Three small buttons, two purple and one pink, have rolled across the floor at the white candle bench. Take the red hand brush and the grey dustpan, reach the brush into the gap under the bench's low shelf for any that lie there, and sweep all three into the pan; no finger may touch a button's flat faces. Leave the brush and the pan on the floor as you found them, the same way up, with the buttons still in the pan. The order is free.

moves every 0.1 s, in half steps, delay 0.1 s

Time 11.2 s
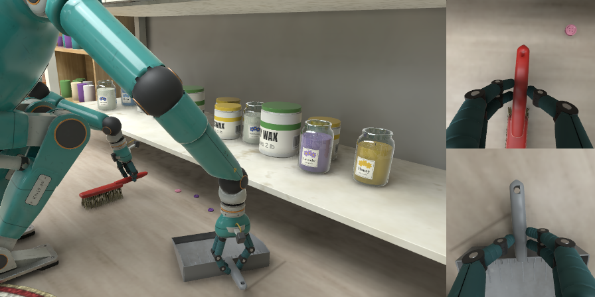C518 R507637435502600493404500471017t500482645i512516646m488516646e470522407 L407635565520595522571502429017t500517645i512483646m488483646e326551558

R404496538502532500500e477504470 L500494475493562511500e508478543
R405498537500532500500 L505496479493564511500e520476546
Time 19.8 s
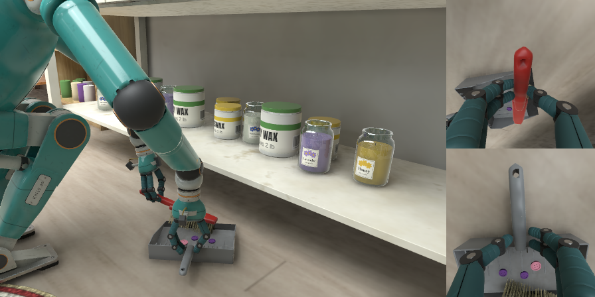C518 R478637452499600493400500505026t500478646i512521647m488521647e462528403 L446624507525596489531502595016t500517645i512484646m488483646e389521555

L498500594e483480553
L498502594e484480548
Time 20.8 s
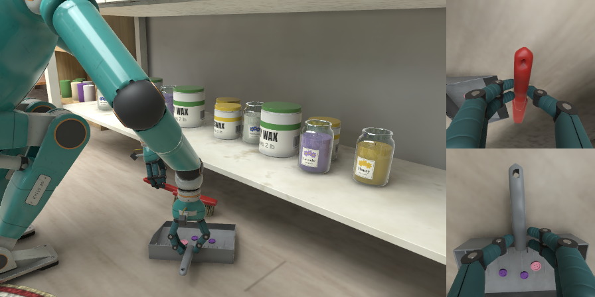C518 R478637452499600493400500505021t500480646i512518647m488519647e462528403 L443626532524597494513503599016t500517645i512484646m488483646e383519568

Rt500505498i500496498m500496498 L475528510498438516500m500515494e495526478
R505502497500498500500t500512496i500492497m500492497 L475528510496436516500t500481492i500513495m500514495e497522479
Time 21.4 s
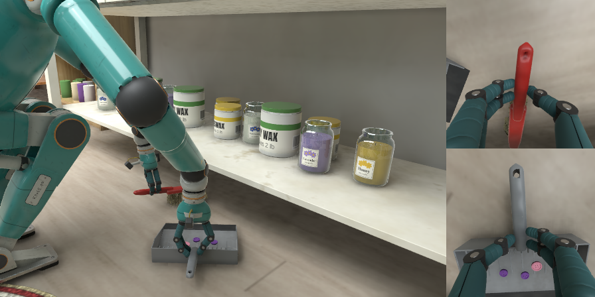C518 R483637448500600493400500498017t500483646i512516647m488516647e464526403 L434633536511599502446504584017t500517645i512484646m488484645e379527564

R573498470500472500500t500515494i500488496m500488496 L476500513497434503500
R574500477498470500500t500517493i500486495m500487495 L476500513495436503500e482508514
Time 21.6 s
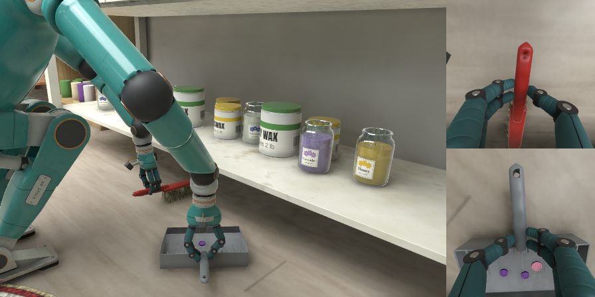C518 R493637443500600494401500487017t500483645i512516647m488516647e467523404 L431634538508600504423504564017t500517645i512484646m488483645e376529566

R567500487500474498500t500513495i500489496m500489496 L476500513495436503500e485508513
R556502491500478498500 L476500513495434503500e478508513
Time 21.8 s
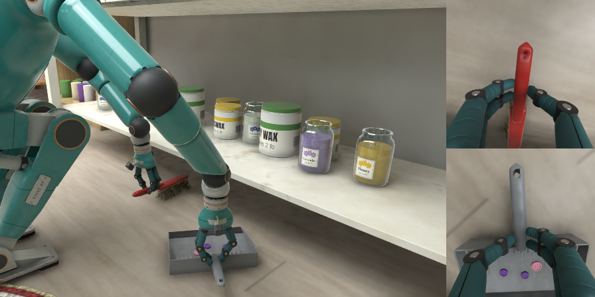C518 R499637441501600494402500478017t500483645i512516647m488516647e468522406 L429634539507600504413504549017t500517645i512484646m488483646e375529567

R532502495498486500500t500514495i500488496 L474500514495434503500e474512512
R513500499t500513495i500489496 L476500515496436501500e472512514
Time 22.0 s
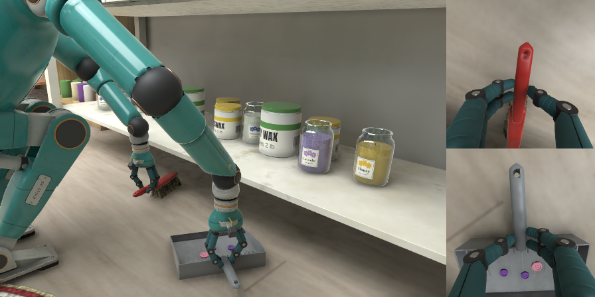C518 R505637440502600494404500471017t500483646i512516647m488516647e470523408 L426634540505600504404504527017t500517645i512484646m488483646e372530568

L476500513494436501500e470512515
L478500513494434501500e468512515
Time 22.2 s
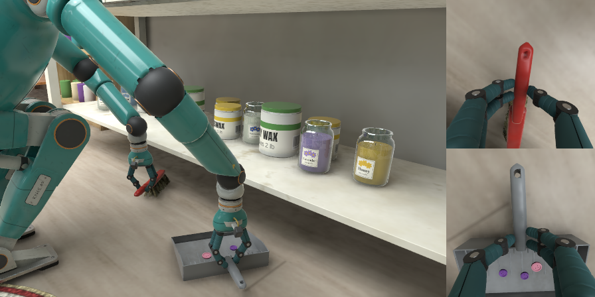C518 R506637440502600493405500468017t500483646i512516647m488516647e470523409 L424634542504600503400504504017t500517645i512484646m488483646e369531570

L478502515494434499500e466512514
L476500513494436499500
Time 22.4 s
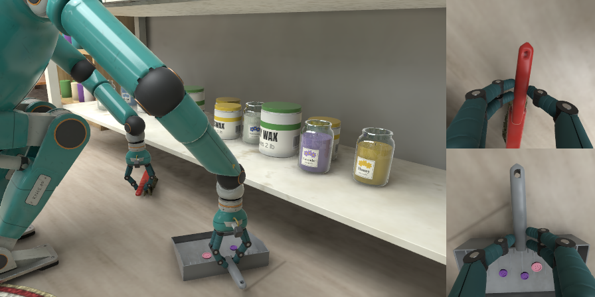C518 R506637440502600493405500468017t500482646i512516647m488516647e470523409 L422634543503600502402504480017t500517645i512484646m488483646e366532571

L476500515494436499500
L478500513494434499500
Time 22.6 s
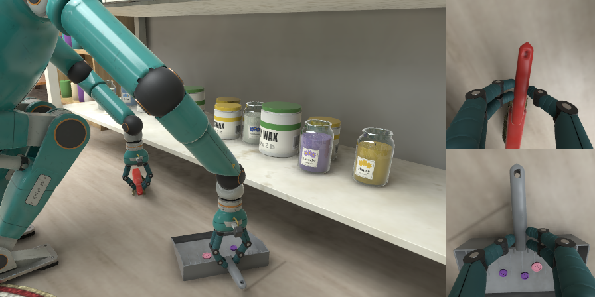C518 R506637440502600493405500468017t500482646i512516647m488516647e470523409 L419634545504600501410504457017t500517645i512484646m488483646e362533573

L478502515497436497500
L476502515497436497500
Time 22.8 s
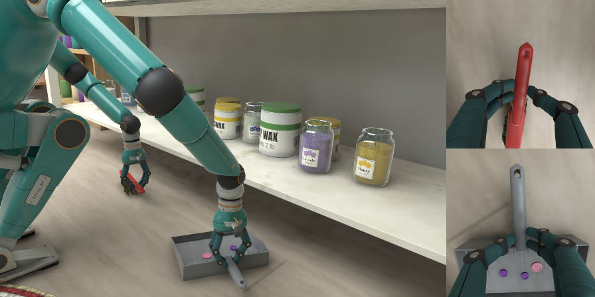C518 R506637440502600493405500468017t500482646i512516647m488516647e470523409 L417634546504600500423503437017t500517645i512484646m488483646e357535574

L476500513497436495500e459512507
L476500513497434495500e459512507
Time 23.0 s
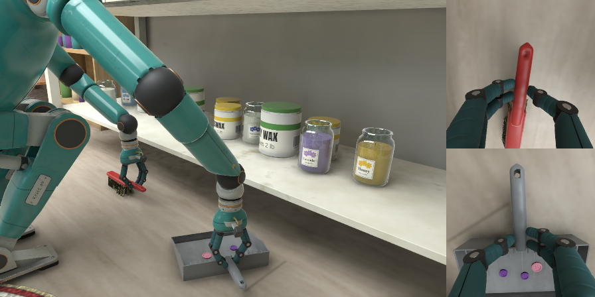C518 R506637440502600493405500468017t500482646i512516647m488516647e470523409 L414634548505600500439503420017t500517645i512484646m488483646e353537574

L477500511497434495500e458514502
L476500513497434495500
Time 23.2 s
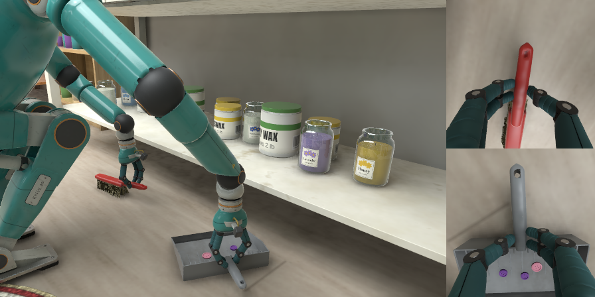C518 R506637440502600493405500468017t500482646i512516647m488516647e470523409 L412634549507600501460504408017t500517645i512484646m488483646e348538575

L478500513498436493500
L478498513499436494500
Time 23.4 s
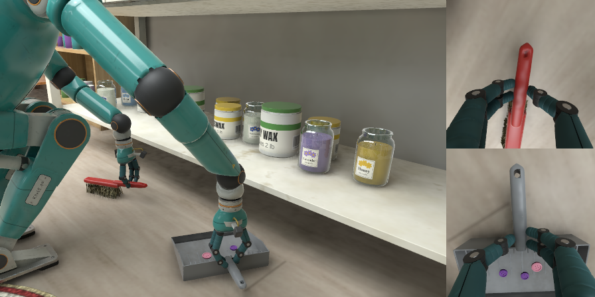C518 R506637440502600493405500468017t500482646i512516647m488516647e470523409 L409634551508600502483503401017t500517645i512484646m488483646e344539575

L478496513499436494500
L479496511499436494500e464514489
